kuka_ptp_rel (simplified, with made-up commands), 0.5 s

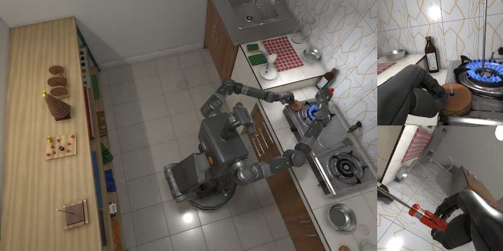R joints 86 5 -61 42 -68 22 44, 785 54 342, 98 20 -4, -21 98 0, 17, tips 14 31 124, 23 63 125, 5 63 125, -10 43 56, -22 41 51. L joints 61 38 -65 85 14 -39 91, 690 167 100, 49 -42 -76, -87 -32 -38, 0, tips 14 -42 123, 22 -51 126, 4 -50 125, -13 -51 122, -28 -53 109. Torso joints 265. Base. Camera -372 -402 1642, 16 40 -90, 93 -37 1

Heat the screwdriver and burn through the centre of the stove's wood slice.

R: GRIP(2.3)
